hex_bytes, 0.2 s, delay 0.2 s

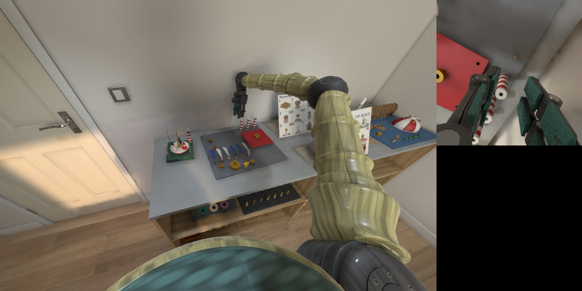R 144 528 905, 0 100 -1, -51 1 86, 36. Base. Head -21 42. Camera 1487, 0 68 74, 100 0 0

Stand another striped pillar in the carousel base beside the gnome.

7BC7F58778087FF7F5AE2800800800800800
